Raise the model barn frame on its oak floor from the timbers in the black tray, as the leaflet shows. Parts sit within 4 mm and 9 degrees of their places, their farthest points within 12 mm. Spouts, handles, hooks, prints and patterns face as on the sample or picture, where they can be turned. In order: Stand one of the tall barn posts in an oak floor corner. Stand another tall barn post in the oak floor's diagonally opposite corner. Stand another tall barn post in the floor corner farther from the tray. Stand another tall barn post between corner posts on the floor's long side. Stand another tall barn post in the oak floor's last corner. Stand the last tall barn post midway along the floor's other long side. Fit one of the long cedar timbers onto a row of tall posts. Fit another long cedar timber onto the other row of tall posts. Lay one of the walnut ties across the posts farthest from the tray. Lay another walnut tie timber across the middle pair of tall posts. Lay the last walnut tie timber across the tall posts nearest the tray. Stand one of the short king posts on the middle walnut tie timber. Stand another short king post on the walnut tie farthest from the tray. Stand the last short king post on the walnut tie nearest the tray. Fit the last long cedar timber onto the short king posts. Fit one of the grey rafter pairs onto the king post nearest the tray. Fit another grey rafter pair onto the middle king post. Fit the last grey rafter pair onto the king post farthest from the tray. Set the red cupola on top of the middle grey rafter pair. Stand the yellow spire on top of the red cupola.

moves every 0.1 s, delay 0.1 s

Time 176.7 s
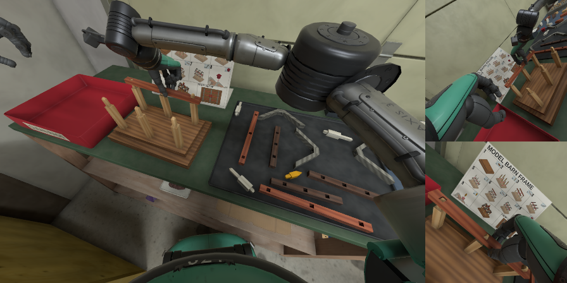C552 R461566353498600507524493597022t514532626i520570628m503568627r490540566l478539559e537524299 L384535337528594519423534446026t515474625i524432625m506432626r490460566l479461560e376536249

Rt501492499i503502498m502505499
Ri502499499m502500500
Rm501497500
Rm501497500
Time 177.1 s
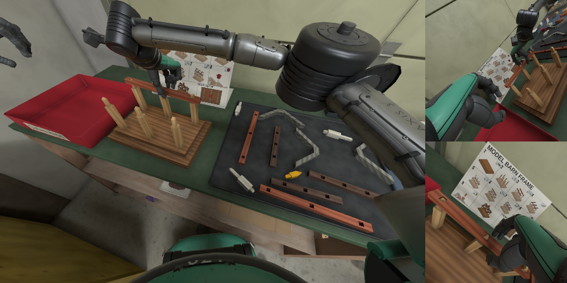C552 R461566353498600507524493597039t515521625i523574626m505576625r490540566l478539559e537524299 L384535337528594519423534446026t515474625i524432625m506432626r490460566l479461560e376536249

hold
Ri500499500
Rt500501500
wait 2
R500498500
R500493500
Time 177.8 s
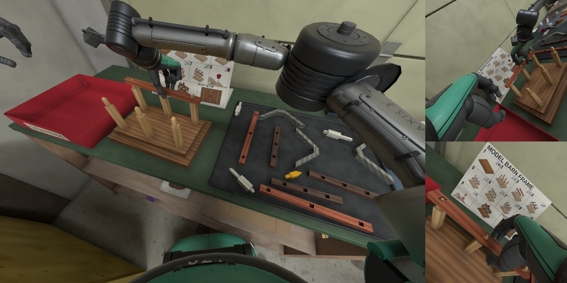C552 R461566353498600507524493597036t515521625i523572625m506573625r490540566l478539559e537524299 L384535337528594519423534446026t515474625i524432625m506432626r490460566l479461560e376536249

R500486500
R497479501502496500500
R494476503504490500500
R489482505507482501500
